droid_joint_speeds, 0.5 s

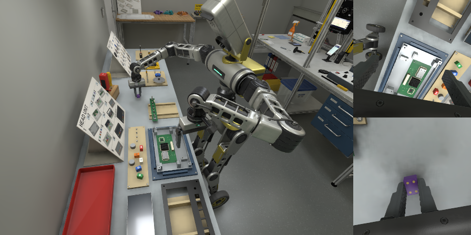R joints 69 65 -87 79 -96 73 -77, 457 -432 877, 0 0 -100, 100 2 0, 21. L joints 104 68 -90 116 100 -99 -41, 380 290 1093, 0 0 -100, 100 0 0, 110. Torso joints 467. Base. Camera 653 736 1645, -31 -70 -64, -93 37 5

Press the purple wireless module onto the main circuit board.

[0.15, -0.06, 0.07, 0.48, -0.07, 0.27, 0.57, 1.00, 0.00, 0.00, 0.00, 0.00, 0.00, 0.00, 0.00, 0.00, 0.000, 0.000, 0.000, 0.000]
